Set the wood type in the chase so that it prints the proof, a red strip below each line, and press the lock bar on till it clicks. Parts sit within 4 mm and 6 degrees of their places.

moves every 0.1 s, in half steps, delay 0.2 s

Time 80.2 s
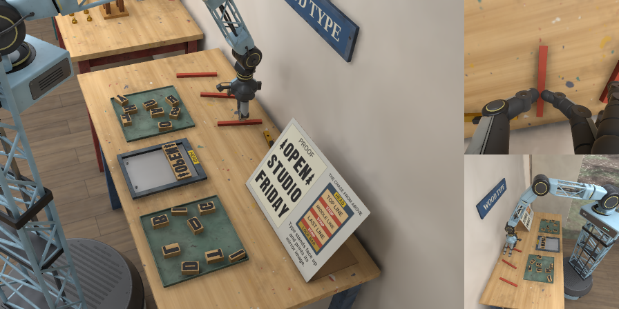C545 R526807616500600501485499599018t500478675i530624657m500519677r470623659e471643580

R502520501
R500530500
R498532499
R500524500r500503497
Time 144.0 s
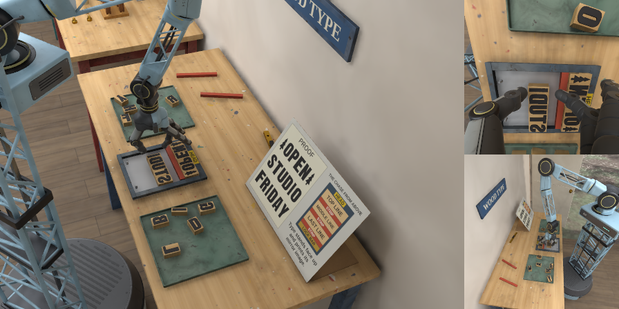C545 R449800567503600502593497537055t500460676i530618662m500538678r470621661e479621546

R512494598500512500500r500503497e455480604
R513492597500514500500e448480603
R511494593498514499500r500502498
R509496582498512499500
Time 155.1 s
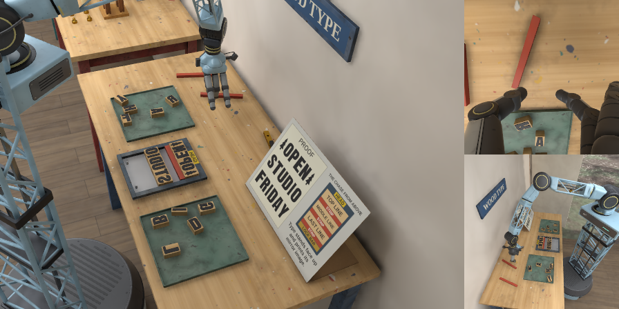C545 R498799647499600498523498403055t500460676i530623659m500538678r470623659e470643580

R520514530501518498500
R507518510
R500514503
R500508500
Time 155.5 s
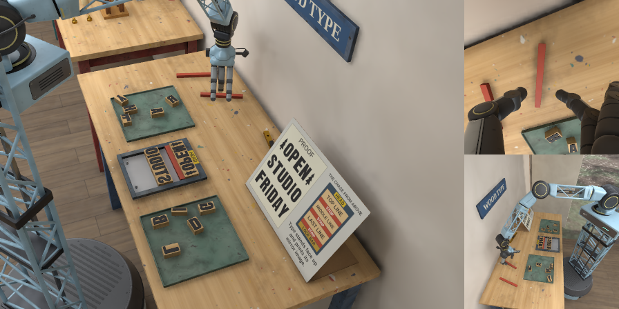C545 R505801657499600498502498400055t500460676i530623659m500538678r470623659e469651584

R500506500
hold
hold
hold
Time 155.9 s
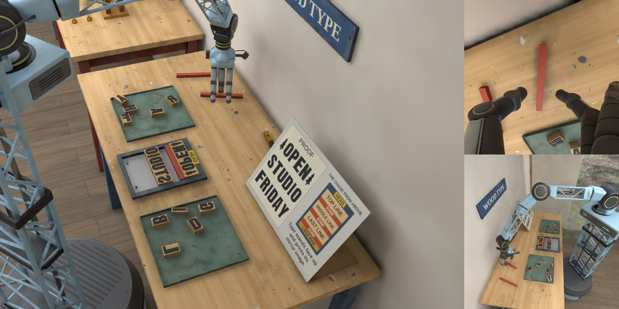C545 R505803657500600498502498400055t500460676i530623659m500538678r470623659e469652585

R501502498t500503500i500502498m500497500r500502498
R501504498t500507500m500493500
R502506501t500510500m500490500
R502504501500502500500t500512500i500502498m500489500
R502504501t500504500m500497500
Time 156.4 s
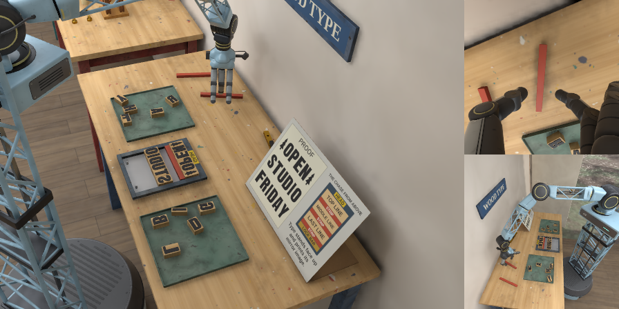C545 R505803657500600498502498400048t500463676i530622659m500534678r470622659e469653585

R502504501t500508498i500501499m500487496r500501499
R500506500t500501500i500503497m500499500r500503497
R500506500t500504501i500503497m500497501r500503497
R502506501t500501501m500503502
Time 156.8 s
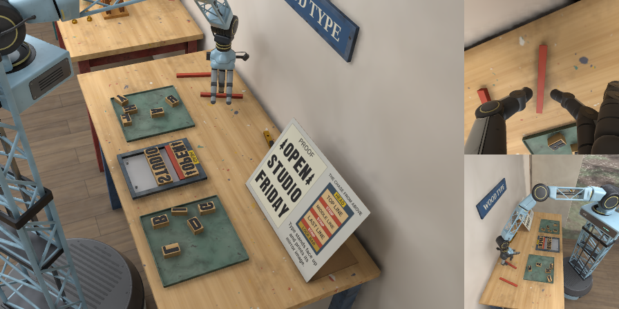C545 R505804657500600498501498400028t500472675i530621660m500523676r470621660e469654585

R502506501t500513496i500501499m500481493r500501499
R500506500t500501500i500504497m500499500r500503497
R501506498t500505498i500503497m500493498r500503497
R503506500t500496502i500504496m500508504r500505496
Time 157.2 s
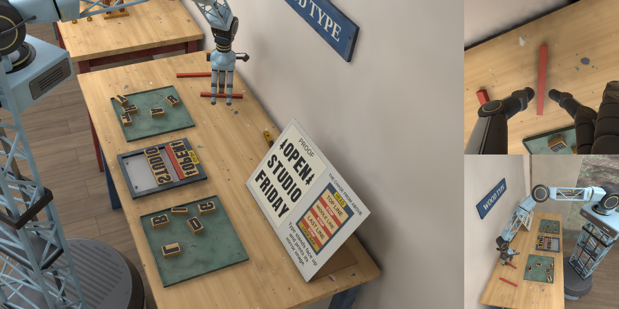C545 R506806657500600498501498400012t500479674i530621661m500514675r470620661e469655585

R503506500500502500500m500505502
R502506501
R500508500
R500518500
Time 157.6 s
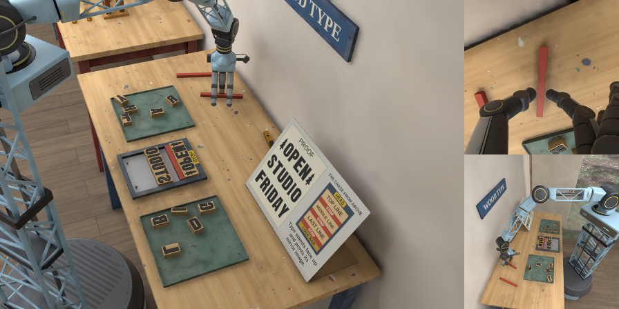C545 R506807657500600498500498400021t500476676i530624657m500521678r470624658e469657585

R500528500
R500532500
R500526500
R500514500
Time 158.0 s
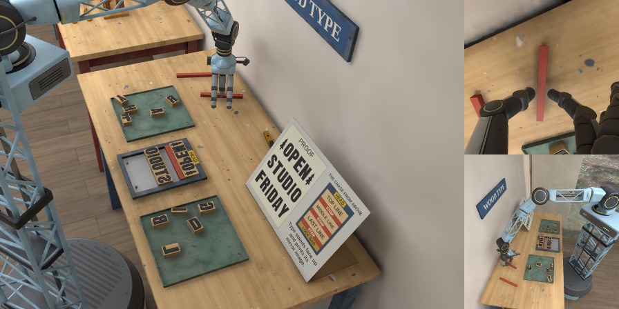C545 R506812657499600498500498400023t500476676i530625657m500522678r470625657e468662586

hold
hold
R500502497t500502501m500497500
R500498497t500503501m500495500
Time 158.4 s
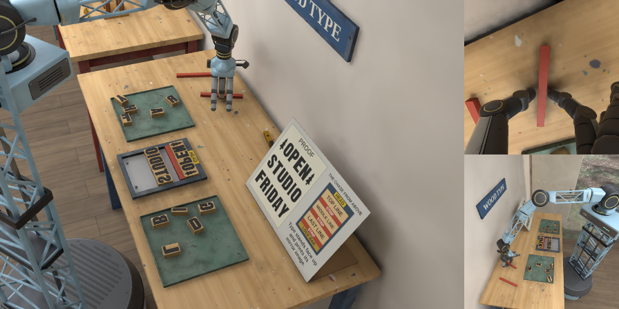C545 R506814658500600499500499400022t500477675i530625657m500522678r470625657e468663586

Rt500504500e494494508
Rt500505500m500496500
Rt500503499i500498502m500496499r500497502
Rt500503499i500494505m500496498r500495505
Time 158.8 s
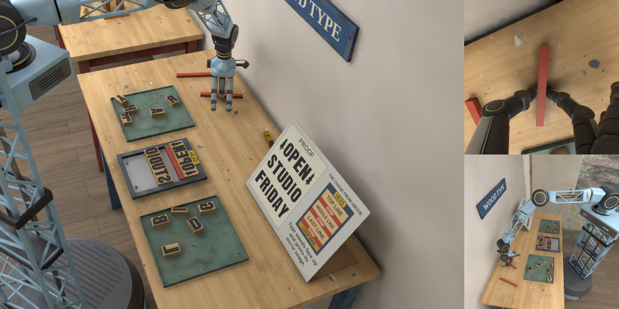C545 R506813657500600499500499400015t500479676i530625657m500518678r470625657e468662586

Rt500503499i500493506m500495498r500493506
Ri500492506r500492506
Ri500493506
Rt500503499i500493505r500495504
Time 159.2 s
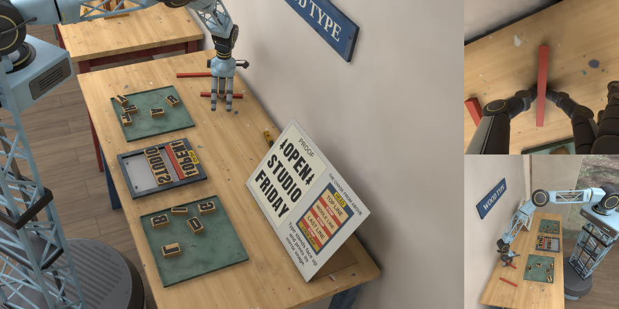C545 R506813657500600498500498400014t500480676i530618662m500517678r470618663e468662587

Rr500496503
Ri500498501
R500496500i500499501
R500486500
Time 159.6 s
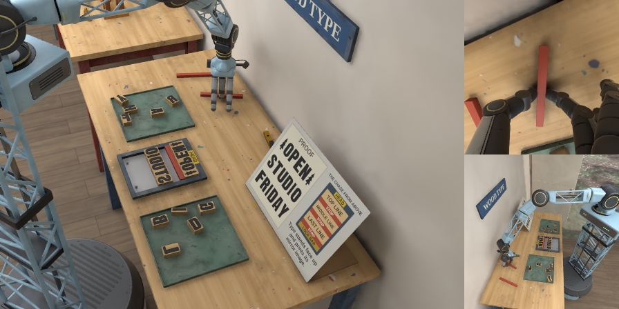C545 R506813657500600498500498400014t500480676i530611667m500517678r470613666e468662587

R500470500
R500444497
R496428492500502500500
R483442470500510500500
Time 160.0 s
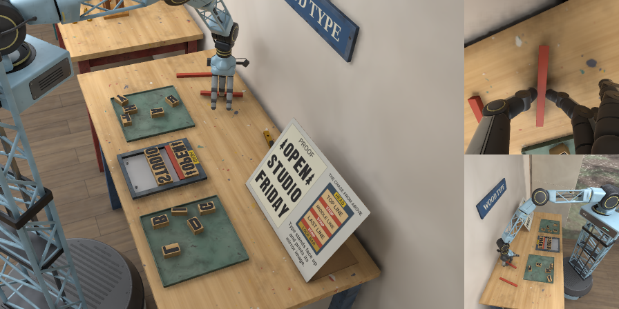C545 R506809657500600498500498400014t500480676i530611668m500517678r470611667e468656585

R465468444499516502500
R453488423498522503500e502432477
R448496412499526504500e500436480
R445500407500526503500e498438479
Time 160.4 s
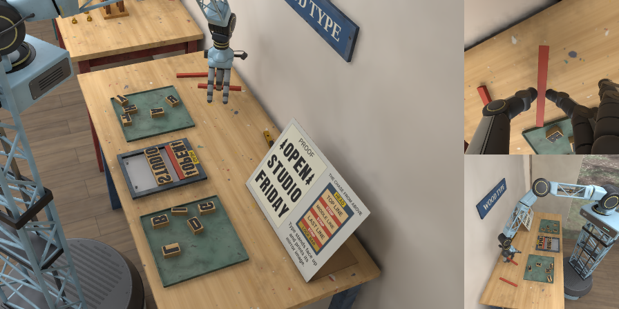C545 R500799647500600498489498401014t500480676i530611668m500517678r470611667e469640581

R445498407500526503500e497444480
R443500405498526503500
R445500407498526503500
R444500408499526504500e501464478
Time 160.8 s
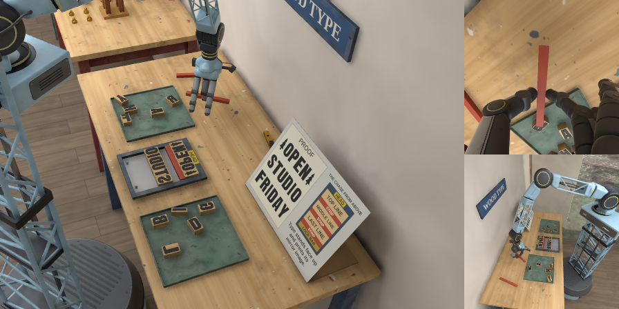C545 R489799629498600500472499404014t500480676i530611668m500517678r470611667e468627578

R444500408500526503500e500466480
R445500407500526503500e492470494
R442502407500526503500e489474502
R443500408499526502500
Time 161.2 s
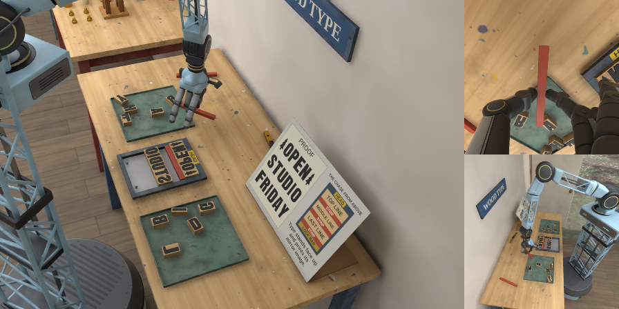C545 R477799609497600501454499411014t500480676i530611668m500517678r470611667e467619575

R445500407498526503500
R446500408498526503500
R445500407500526503500
R442500407500526503500
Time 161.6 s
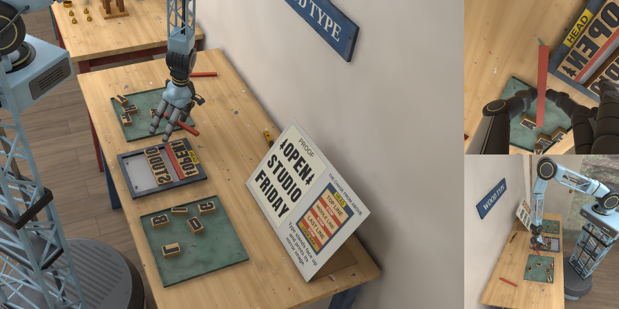C545 R465799589495600502437498422014t500480676i530611668m500517678r470611667e464615577

R443500406499526502500
R445502407499526502500
R445502407500526503500e506520505
R445500407502526501500e508526506
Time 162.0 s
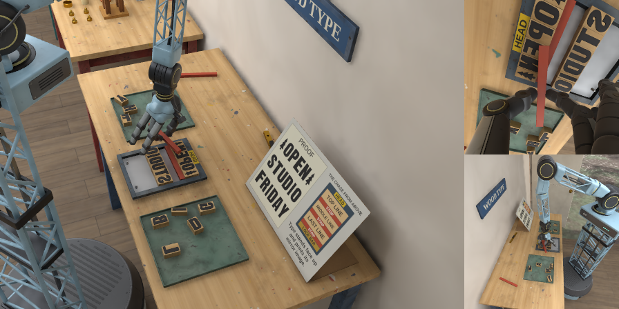C545 R453799569495600503423498436014t500480676i530611668m500517678r470611667e464616578

R445500409502526501500
R451504421500522500500
R460508436499518502500
R475516459499512502500
